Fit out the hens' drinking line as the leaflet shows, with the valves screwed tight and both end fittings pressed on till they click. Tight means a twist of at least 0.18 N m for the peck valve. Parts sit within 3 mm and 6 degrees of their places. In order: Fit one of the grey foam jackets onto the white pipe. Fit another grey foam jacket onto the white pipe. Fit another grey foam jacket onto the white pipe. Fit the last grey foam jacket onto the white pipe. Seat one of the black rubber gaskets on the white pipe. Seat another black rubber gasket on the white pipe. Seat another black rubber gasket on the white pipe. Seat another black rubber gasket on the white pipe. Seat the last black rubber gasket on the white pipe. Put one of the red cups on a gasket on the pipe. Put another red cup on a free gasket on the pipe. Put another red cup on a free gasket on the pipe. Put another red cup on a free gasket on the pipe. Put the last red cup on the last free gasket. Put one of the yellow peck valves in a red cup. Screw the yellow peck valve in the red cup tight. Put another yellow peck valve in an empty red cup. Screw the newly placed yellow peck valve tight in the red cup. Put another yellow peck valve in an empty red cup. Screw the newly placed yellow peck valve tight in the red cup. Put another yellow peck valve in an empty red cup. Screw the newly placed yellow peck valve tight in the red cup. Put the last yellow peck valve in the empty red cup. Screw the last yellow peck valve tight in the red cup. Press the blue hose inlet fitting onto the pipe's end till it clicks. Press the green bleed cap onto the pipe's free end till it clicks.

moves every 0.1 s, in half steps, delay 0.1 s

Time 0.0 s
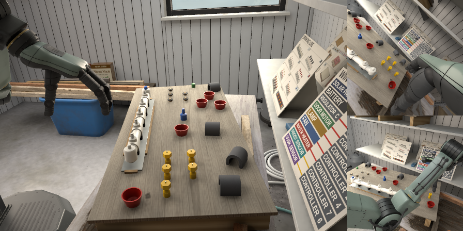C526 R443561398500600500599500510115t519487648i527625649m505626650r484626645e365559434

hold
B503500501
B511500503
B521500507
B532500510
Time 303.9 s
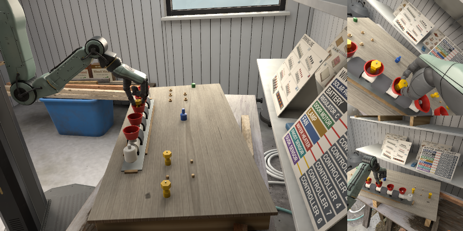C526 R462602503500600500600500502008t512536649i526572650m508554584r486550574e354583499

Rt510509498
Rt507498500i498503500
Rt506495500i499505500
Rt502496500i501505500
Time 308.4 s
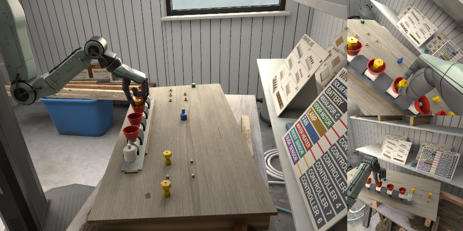C526 R461602503500600500600500509011t520534649i521577650m508553589r486549580e354583500

R500500500500514500500t501504499i501495499r500500499
R500500500500526500500t501515496i502487495m500500497r500500497
R500500500500534500500t502524493i503479492m500500496r500500496
R500500500500536500500t503525492i503478491m500500496r500500496
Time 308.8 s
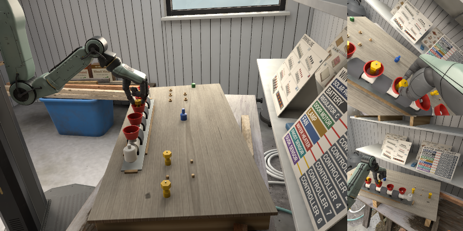C526 R461602503500600500600500495009t518536648i521574650m508553587r486549578e354583499

R500498498500538500500t505525492i504477492m500500496r500500497
R500498498498538500500m500500496r500500497
R500500498498538500500t509524492m500500496r500501497
R499500496500540500500t510525492m500500496r500501497
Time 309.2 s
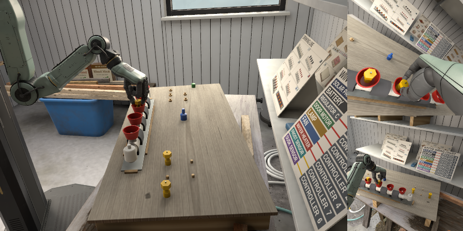C526 R461602504500600500594500467008t513536648i522573650m508553582r486549573e354583498

R497500497500536500500t512525492m500500496r500501497
R498500498498530500500
R497500497498518500500t513525492i502478492m500501497r500501497
hold
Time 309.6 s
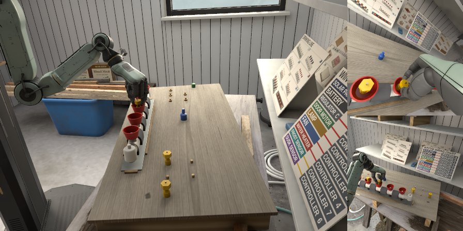C526 R461602504501600500584499445008t512536648i523573650m508553578r486550570e357583498

R497500497500502502500t515525492i502479492r500501498
hold
hold
R500500500500500500500t517525492r500501500
hold
